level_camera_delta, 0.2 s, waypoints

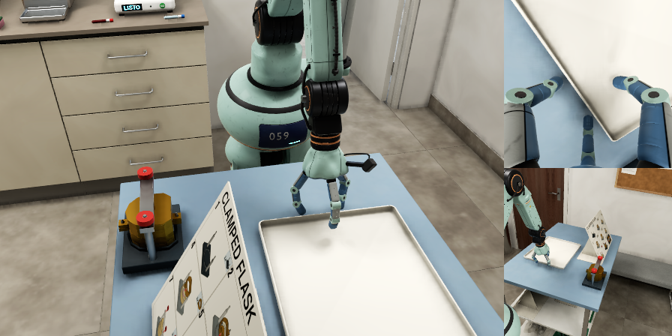R 151 661 738, 4 97 -25, -76 -13 -64, 84, tips 0 -50 147, 44 25 146, -42 25 146. Base. Camera 693, -1 59 81, 100 1 0

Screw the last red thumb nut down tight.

R500489502500500500499i500500500m500500500 B500500500
